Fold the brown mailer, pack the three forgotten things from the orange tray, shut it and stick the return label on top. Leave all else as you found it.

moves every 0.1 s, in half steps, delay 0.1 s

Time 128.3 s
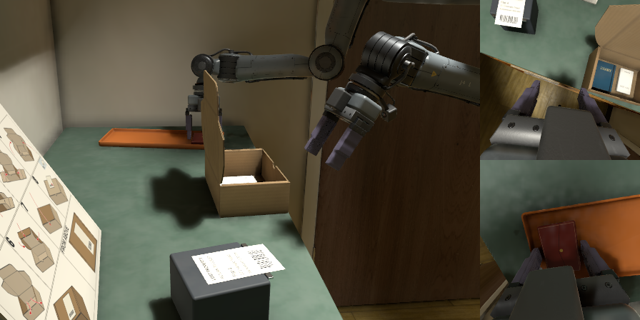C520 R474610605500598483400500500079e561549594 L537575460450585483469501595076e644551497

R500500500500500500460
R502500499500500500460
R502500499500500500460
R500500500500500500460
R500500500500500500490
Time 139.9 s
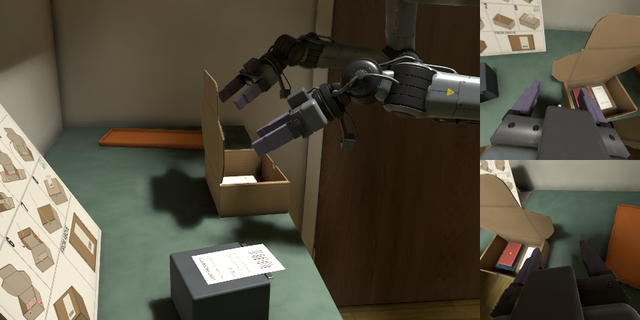C520 R492570554429556457448500585076e616549605 L508569466419556515518500598076e638542428

R486500490499462498500 L489500491502536499500
R484500491500464500500 L489500491500536500500
R487500492502464499500 L490500490499536498500
R489500491502462499500 L489498488499536498500
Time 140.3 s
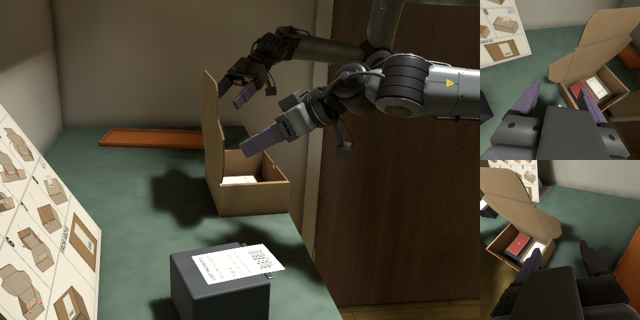C520 R489569552444556439427500568076e600547615 L505569464426556537544500590076e631537417

R487498492500464500500 L489498488500536500500
R488498493500464500500 L490500490500536500500
R490498492500464500500 L493500490500536500500
R489498491500464500500 L490498490500536500500
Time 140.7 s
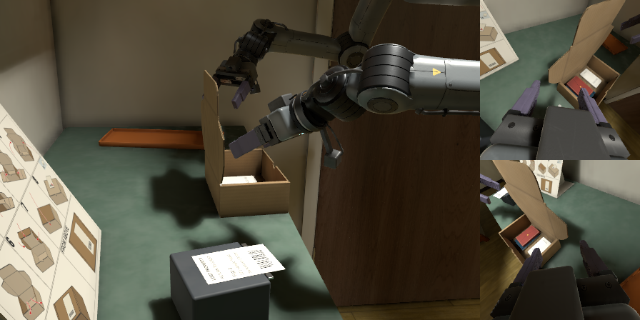C520 R487569550463556426411500545076e584543621 L503569462438556555567500575076e621531410

R489498491500464500500e421466515 L490500490500536500500
R488498493500464500500e420456521 L492500488500536500500e436468481
R492500498500472500500e435460515 L494498492502528499500e445470484
R496500501500486500500 L497498495500514500500
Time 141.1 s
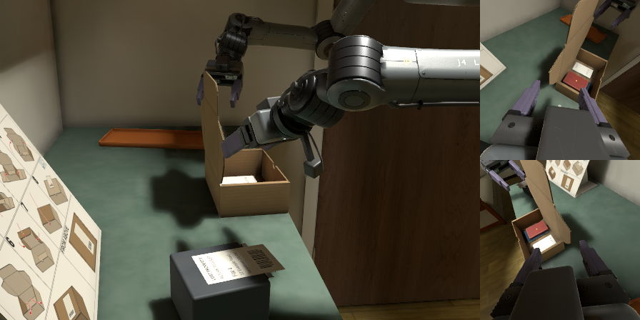C520 R484569548483556419402499520076e567536625 L501569460455556570584500554076e608526405

L502502499
hold
hold
R496510483e493496500 L490510514
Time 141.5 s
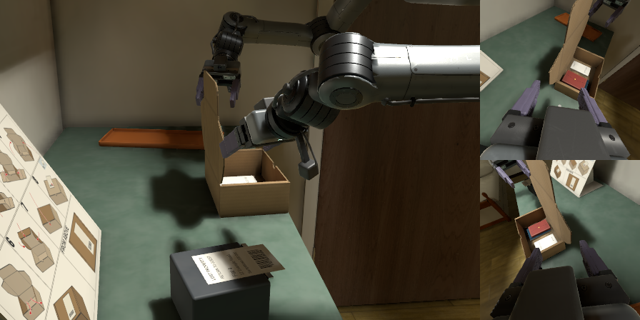C520 R484569548486556418401500516076e563533625 L501569459458556571586500551076e604524405

R495522467500500500497e488496496 L486522529500500500497
R494524463e487500487 L483526536
R494522463500500500500 L483524531500498500500
R495524467 L485522527
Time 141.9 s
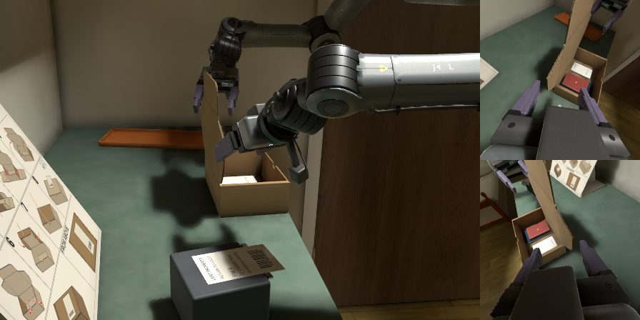C520 R483573542487556418401500516076e561533624 L498573465458556571586500551076e601526408

R497520471 L487518523
R496510483500500500497 L491512516500500500497
hold
R501500502500500500496 L499500498500500500497
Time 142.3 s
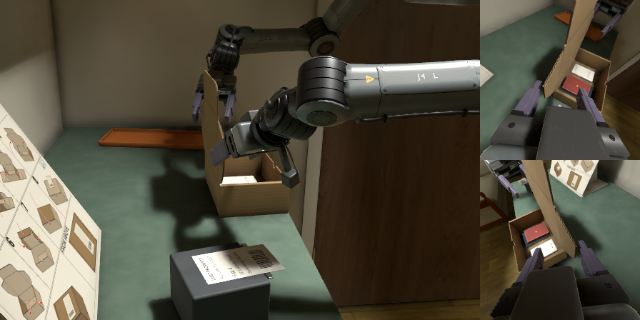C520 R482577537487556418401500516070e560534620 L496577469457556571586500551070e598528411

R503502501
R500502500500500500497 L500500500500500500497
hold
R500498500500500500497 L500500500500500500497
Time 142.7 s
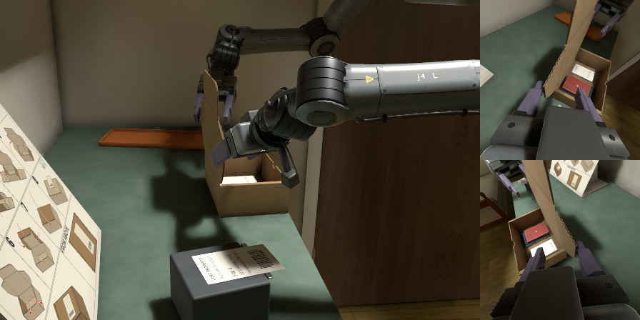C520 R482577537487556418401500516063e560534620 L496577469457556571586500551064e598528412

hold
R500500500500500500497 L502500499500500500497
hold
R500500500500500500497 L500498500500500500497
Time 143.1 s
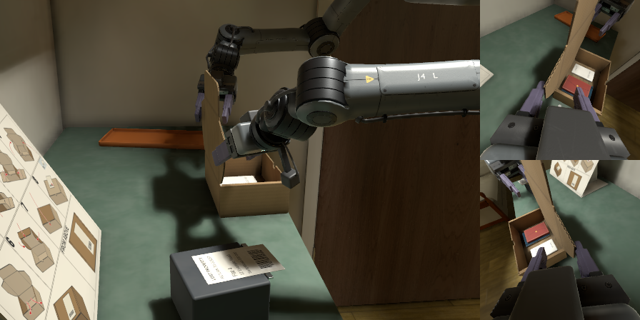C520 R482577537487556418401500516057e560534620 L496577469457556571586500551058e598528411

hold
R500500500500500500497 L500500500500500500497
hold
R500500500500500500497 L500500500500500500497
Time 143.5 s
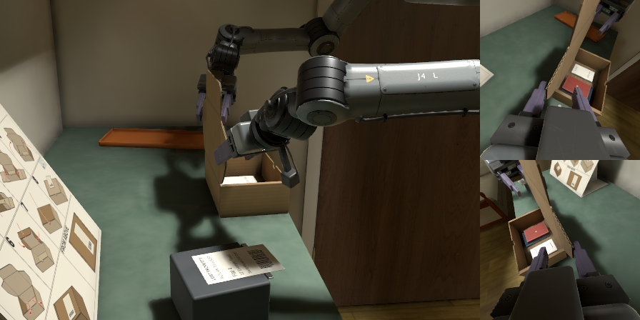C520 R482577537487556418401500516051e560534620 L496577469457556571586500551052e598528411

hold
R500500500500500500497 L500500500500500500497
hold
R502500499500500500497 L500500500500500500497
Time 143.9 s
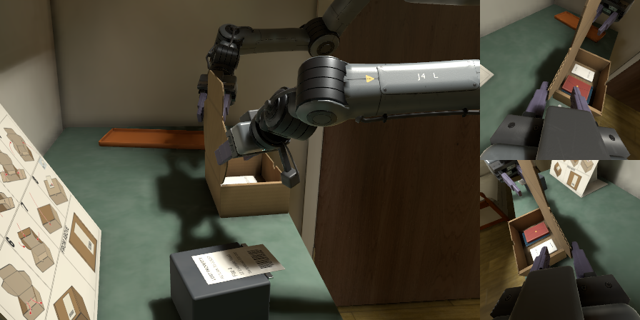C520 R482577537487556418401500516045e560534620 L496577469457556571586500551046e598528411

hold
R500502500500500500497 L500500500500500500497
hold
R500500500500500500497 L500500500500500500497
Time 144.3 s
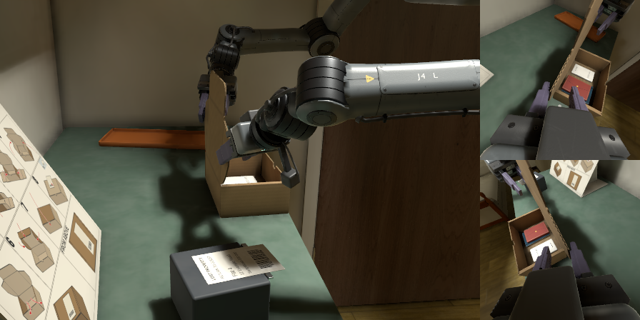C520 R482577537487556418401500516039e560534620 L496577469457556571586500551040e598528411

hold
R500500500500500500497 L500500500500500500497
hold
R500500500500500500497 L500500500500500500497
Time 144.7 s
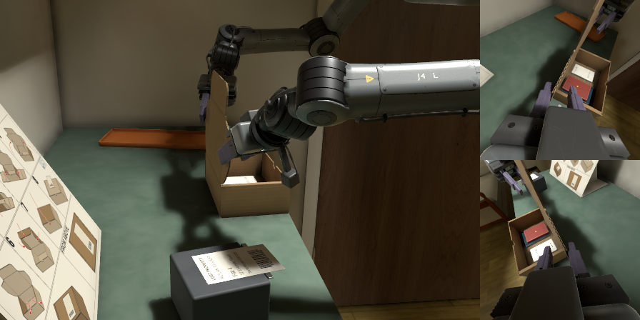C520 R482577537487556418401500516033e560534620 L496577469457556571586500551034e598528411

hold
R502500499500500500497 L500500500500500500497
hold
R500500500500500500497 L501500502500500500497
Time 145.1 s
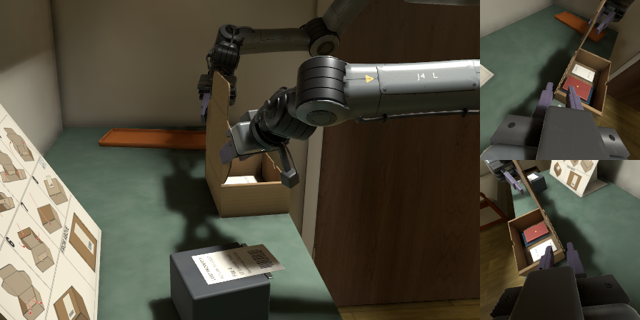C520 R482577537487556418401500516027e560534620 L495577469457556571586500551029e598528411

R500500500
R500500500500500500497 L500500500500500500497
hold
R502500499500500500497 L500502500500500500497
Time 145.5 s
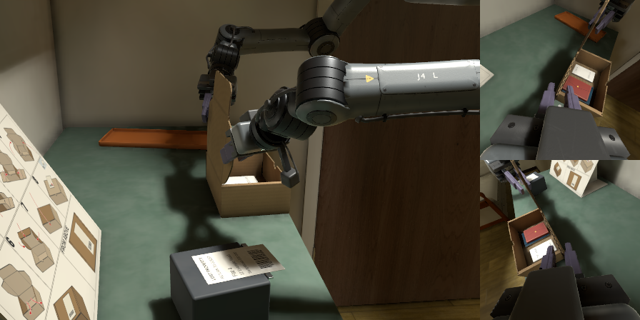C520 R482577537487556418401500516021e560534620 L495577469457556571586500551023e598528411

hold
R500500500500500500497 L503500501500500500497
hold
R501500502500500500497 L500500500500500500497
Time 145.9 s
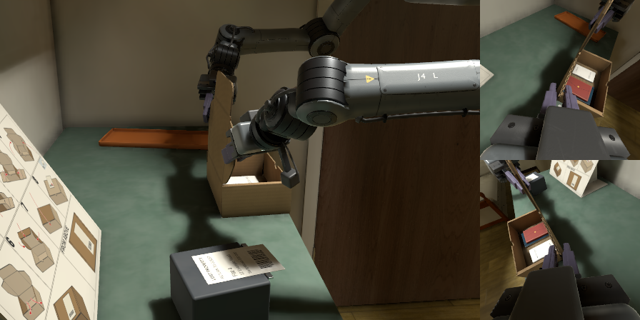C520 R482577537487556418401500516015e560534620 L496577469457556571586500551017e598528411

hold
R500500500500500500497 L500500500500500500497
hold
R500500500500500500497 L500500500500500500497
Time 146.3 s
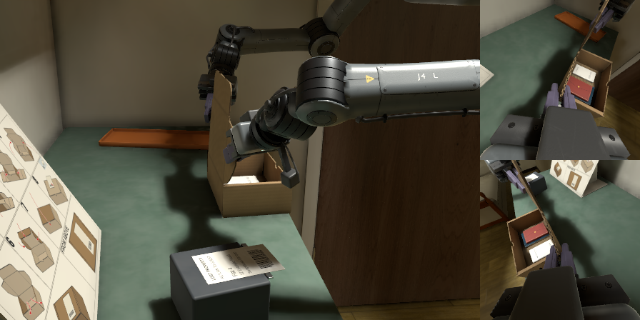C520 R483577537487556418401500516010e560534620 L496577469457556571586500551011e598528411

hold
L499500498500500500497
hold
hold
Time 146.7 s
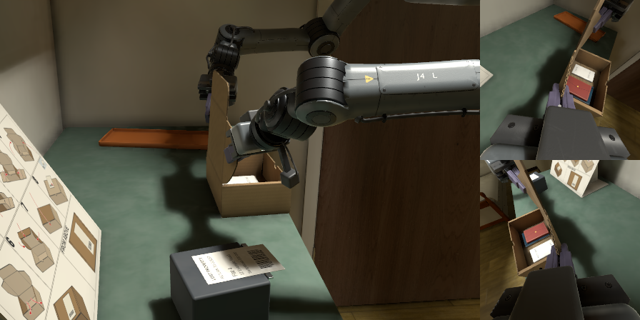C520 R483577537487556418401500515007e560534620 L496577469458556572586500551007e598528411

R500500500500504500500 L500500500500496500500
R503502498500516500500 L504500502500484500500
R509502496500528500500 L506500505500470500500
R515502497500534500500 L511502509500464500500
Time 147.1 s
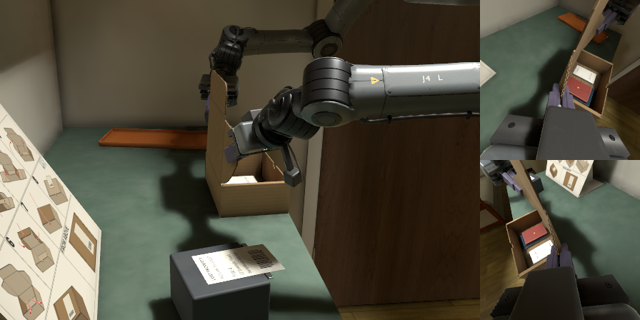C520 R483577537481556419403500523007e562535620 L496577470452556568582500558006e601529412

R514500495500536500500 L510500510500464500500
R510500493500538500500 L508500512500464500500
R510500490500536500500 L508500512498464501500
R510500490498536501500 L506500513498464501500
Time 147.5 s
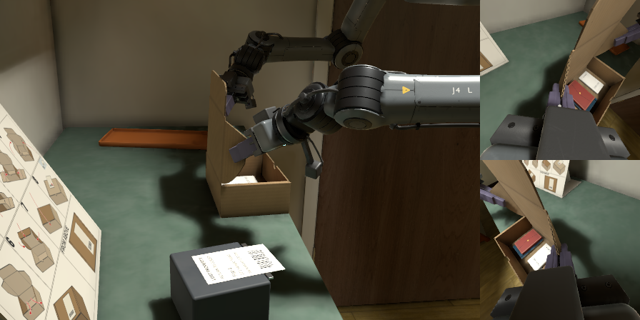C520 R485577536460556428413500549007e578542621 L498577471436556552563500578006e614535414

R510500490499536503500 L505498514500464500500
R509500489501536502500 L505498514500464500500
R508500490500536500500 L505500514501464502500
R507500488500536500497 L503500515501466502500
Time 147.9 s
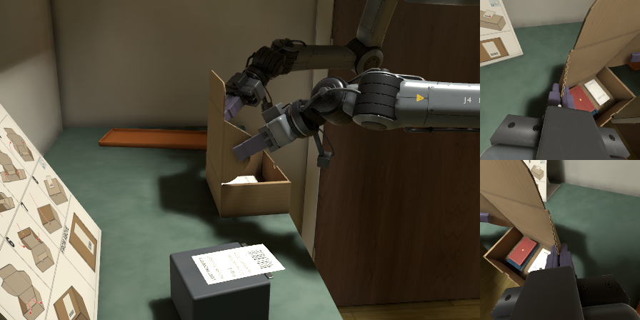C520 R488577534442556441429500570007e592546616 L499577473424556532539500592006e623540422

R507500488500536500500 L503498515500466500500
R505500487498536501500 L501498516500464500500
R507500488498536501500 L501498516501464502500
R508500487499536503500 L502500518499466503500
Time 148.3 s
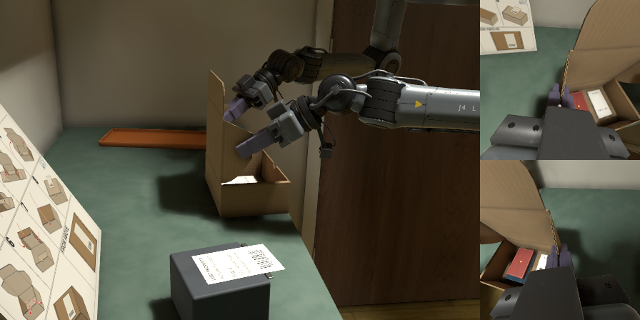C520 R489577532428556459450501587006e603550607 L500577476418556511513500599006e629546434

R508502487501536504500 L501500516499466506500
R509502489498536508500 L504502517498466508500
R510506490498534511500 L506504515499468513500
R514508493495528518500 L510508515499474520500
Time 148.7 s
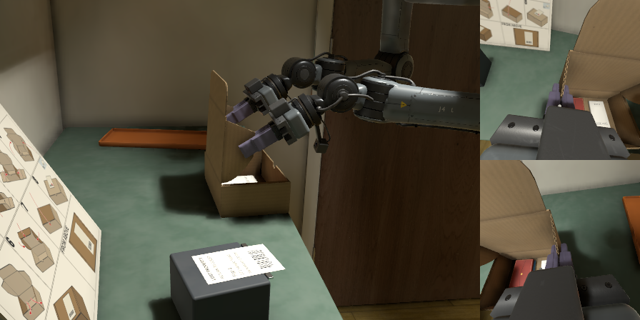C520 R491577530417552479476500597006e608552594 L501577478416552489486500599006e628550448

R517512493494520526500 L513510513496480527500
R518514498493512529500 L517514510496486529500
R517516500494508531500 L517516510495494532500e512502507
R517518500494504533500 L517518508494498533500
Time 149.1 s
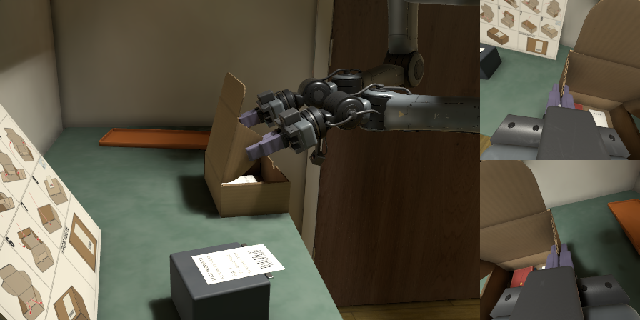C520 R494580530407534488489502599006e614551588 L504580480409534475473497596006e630552458

R517520500494500533500 L516520506492500534500
R517522503495498535500 L516522506492500534500
R514522503495498535500 L513522505492502534500
R513522501494498533500 L512522504494502533500
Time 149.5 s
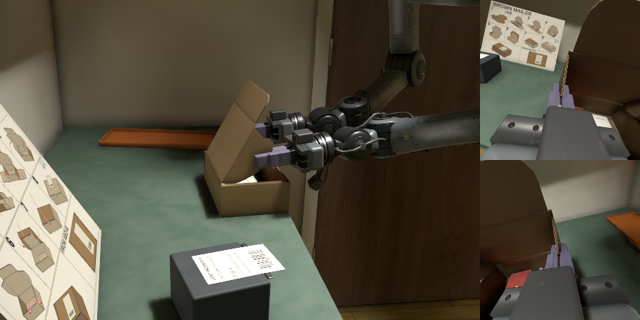C520 R498584530401507488488504599006e615551589 L507584481404507474473496596006e631552459

R511520502495498532500 L511522502491502530500
R508512502498500518500 L507514503495502518500
R503504501499500506500 L502506503499502506500
hold
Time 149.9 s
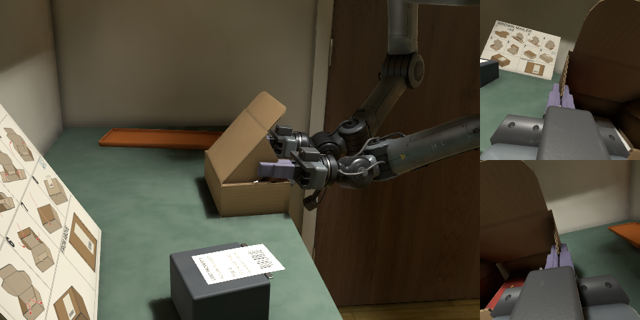C520 R500587531402487487486505599006e613552585 L509587481404488475476495597006e628552464

R499500498 L501502502
L501502502499500498520
hold
hold
hold
